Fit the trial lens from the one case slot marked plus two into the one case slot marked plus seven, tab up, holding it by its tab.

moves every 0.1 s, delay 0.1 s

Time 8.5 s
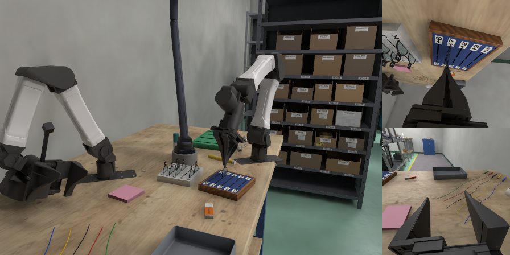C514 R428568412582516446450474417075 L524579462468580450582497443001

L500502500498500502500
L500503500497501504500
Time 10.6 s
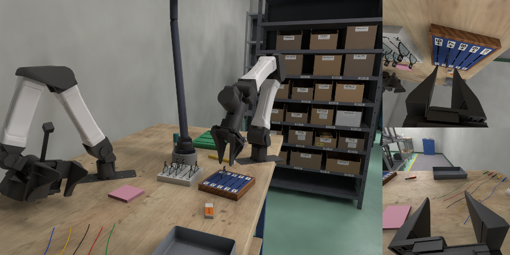C514 R428568412582516446450474417075 L525578464465578448581498442034

L511464518499500501510
L512468518
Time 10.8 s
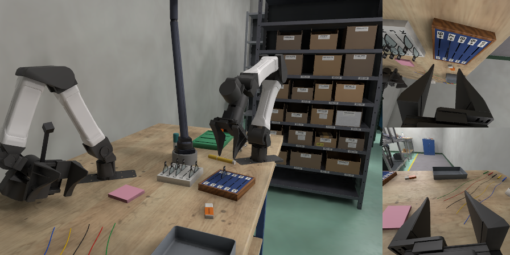C514 R428568412582516446450474417075 L527570467465577447582498443059

L510475515
L506482510
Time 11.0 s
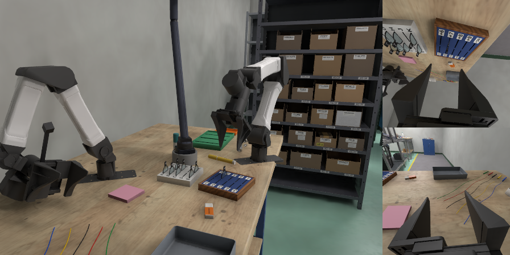C514 R428568412582516446450474417075 L529566469465577447582498442060

L503489505
L501493502
